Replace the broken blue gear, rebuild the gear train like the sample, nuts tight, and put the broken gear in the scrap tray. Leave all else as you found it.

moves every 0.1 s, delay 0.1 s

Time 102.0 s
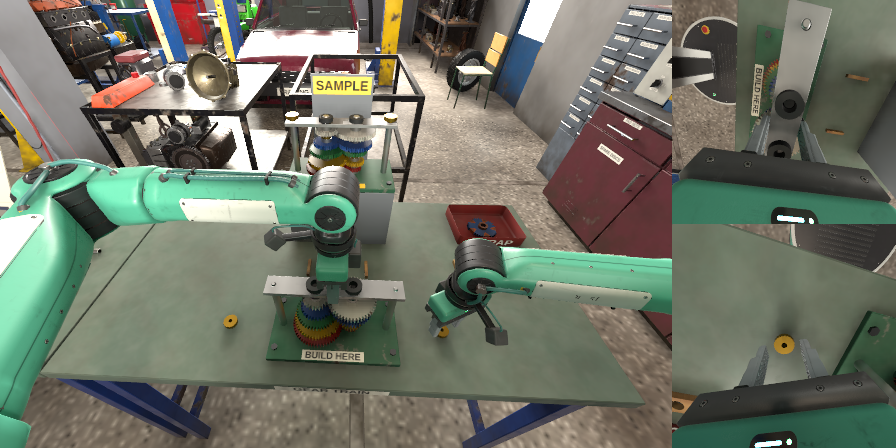C543 R558646320500600500408500462046e644574289 L497614324500600500505500600039e405561327

L499506499
L499503498
L499500498
hold
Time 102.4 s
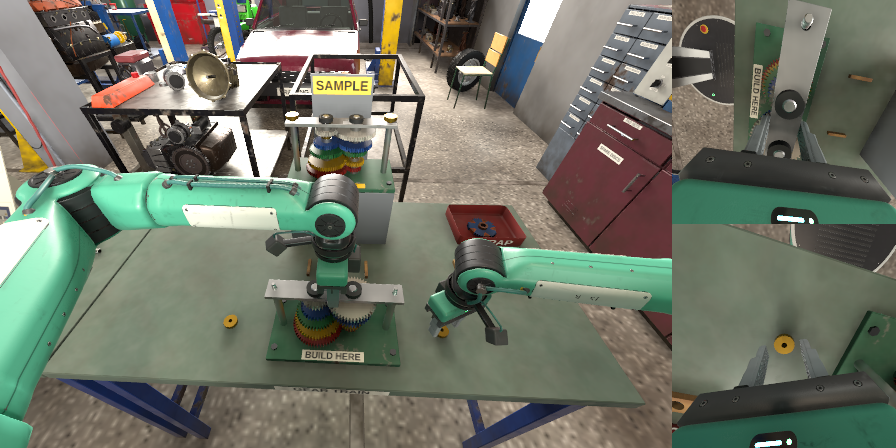C543 R558646319500600500408500462046e644574289 L497617324500600500504500600039e405563327

hold
hold
L499500499500500500519
hold
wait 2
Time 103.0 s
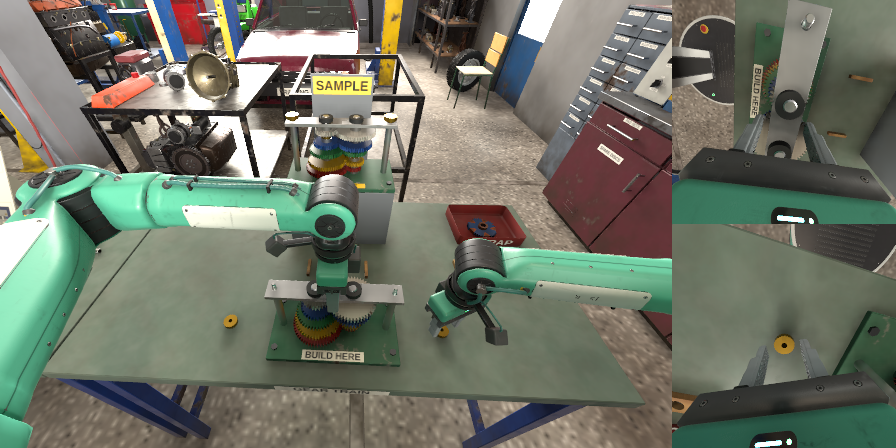C543 R558646320500600500408500462046e644574289 L497617324500600500504500600058e405563327

L499495499
L499489499
L499483499
L499478499
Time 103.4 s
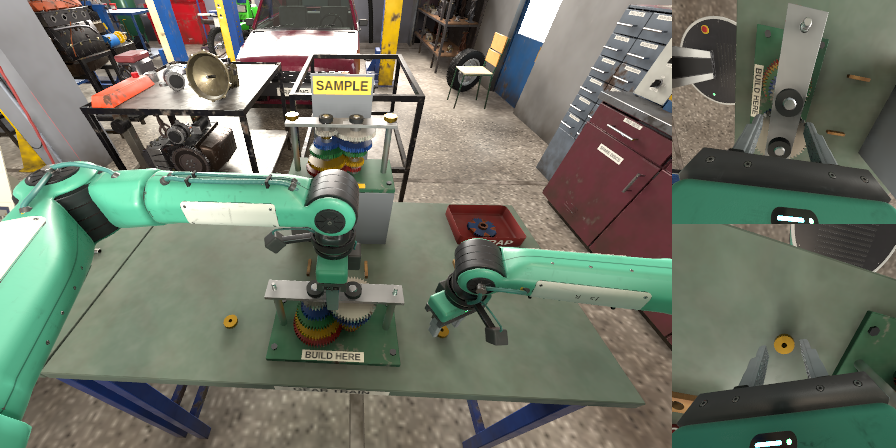C543 R558646320500600500408500462046e644574289 L497614324500600500504500600058e405562327

L492476499500496500500
L479477499500488500500
L465482500500483500500
L454490501500482500500
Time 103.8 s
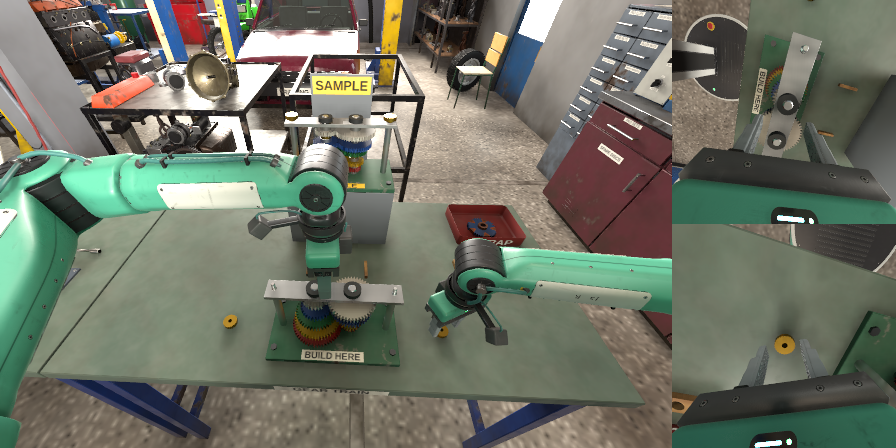C543 R558647320500600500408500462046e643574289 L491605324500600500493500600058e401557325

L449496501500482500488
L448499500500482500500
L449502500500482500500
L450507500500482500500e455502466
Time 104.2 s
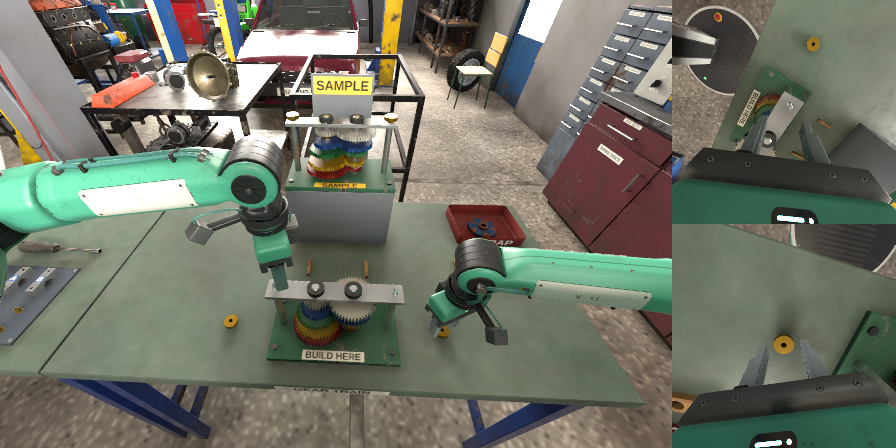C543 R558646320500600500408500462046e644574289 L470603325500600500466500594046e381557315

L452515501500482500500
L457524501500482501500
L464534500500482501500
L472541500500483500500
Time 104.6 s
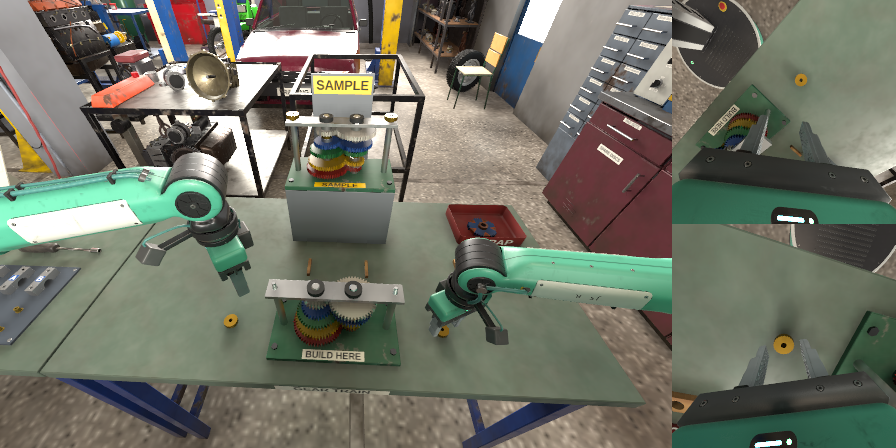C543 R558646320500600500408500462046e644573290 L451612326500600500442500581046e363560301

L478544500500482500500
L481546500500482500500
L484544500500482500500
L487540500500482500500e495514490
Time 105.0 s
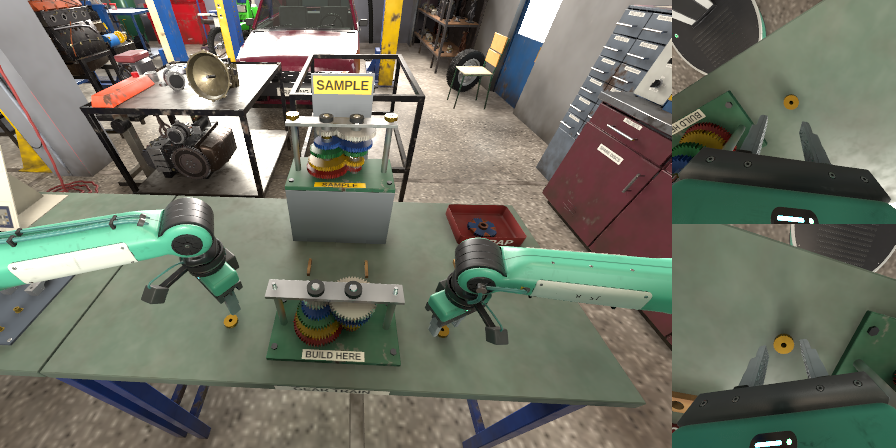C543 R558646320500600500408500462046e644573289 L441632326500600499422500563046e356569291

L491533500501485500500
L495525500501490500500
L499516499500495500500
L500506499
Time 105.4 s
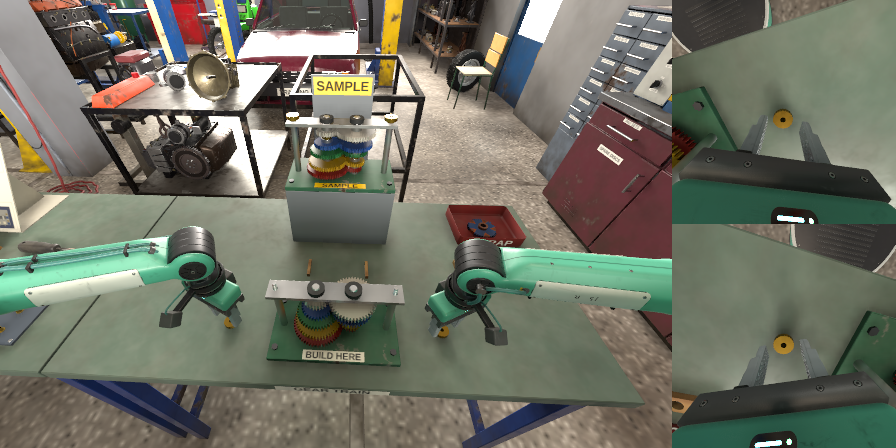C543 R558647320500600500408500462046e644574290 L437646326500600500411500546046e354575288

hold
hold
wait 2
L501499499
L502499499
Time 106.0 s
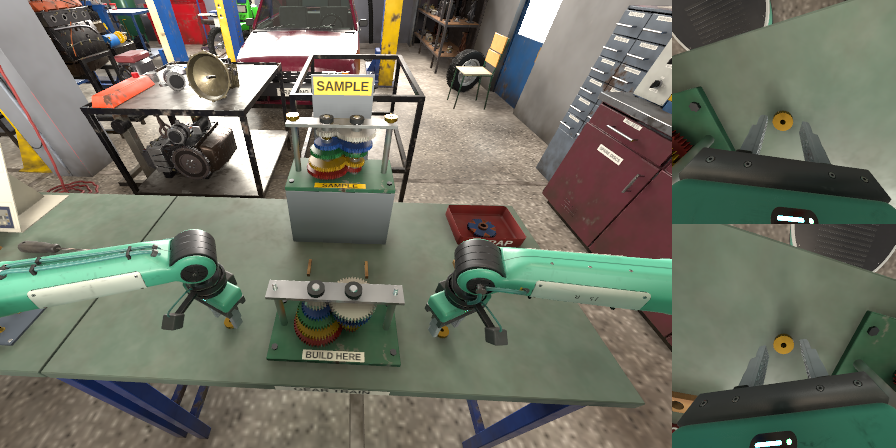C543 R558647320500600500408500462046e644574290 L437646326500600500411500546046e355576288

hold
hold
hold
R500504499 L500504499
R500509498 L500509499
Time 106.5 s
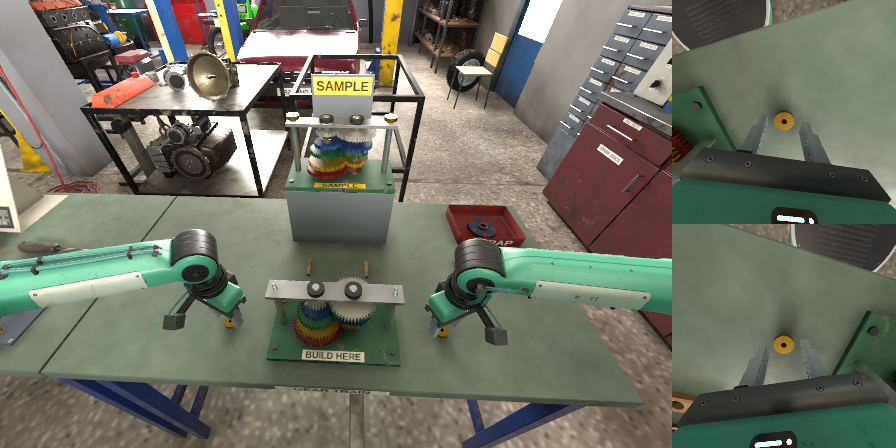C543 R558647320500600500408500462046e644574290 L438646326500600500411500546046e355576288

R500509499 L500510499
R500507499 L500508500
R500504499 L500505499
R500502499 L500502499
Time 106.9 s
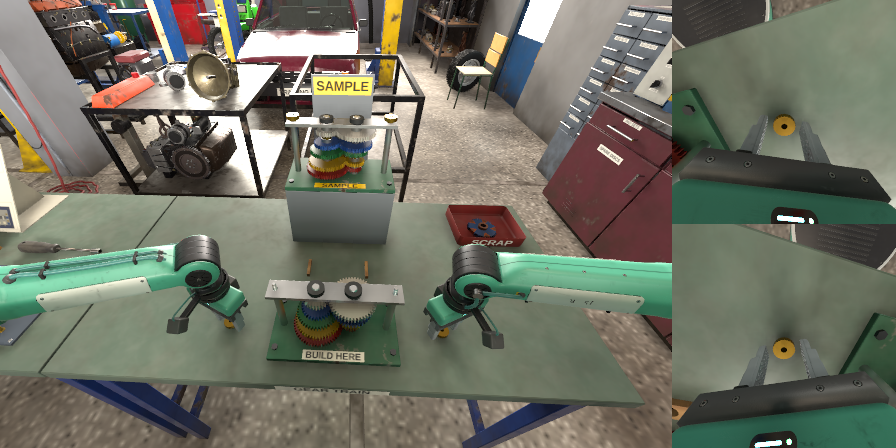C543 R558650319500600500408500462046e644575290 L438650326500600500411500546046e355578288

hold
hold
R500499499500500500460 L500499499500500500460
R500499499500500500460 L500499499500500500460
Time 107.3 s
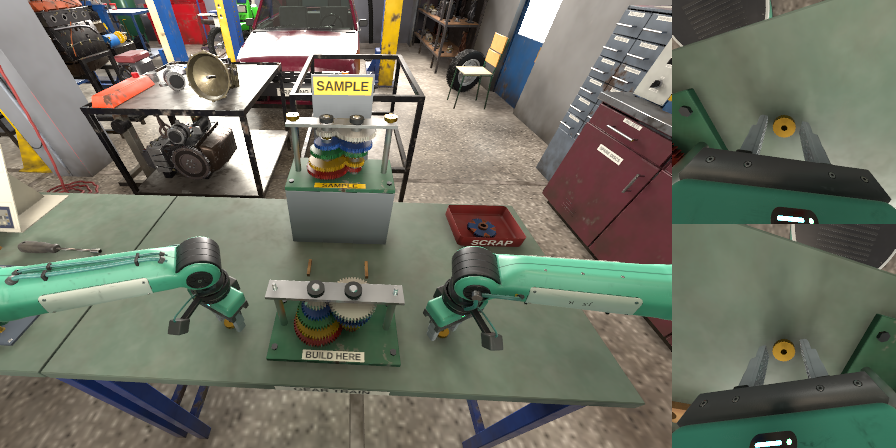C543 R558651320500600500408500462046e643576290 L438651327500600500411500546046e355578288

R500499499500500500460 L500499499500500500462
R500500499500500500490
R500498499500498500490 L500498499500499500500
R499489499500493500490 L500489499500492500500
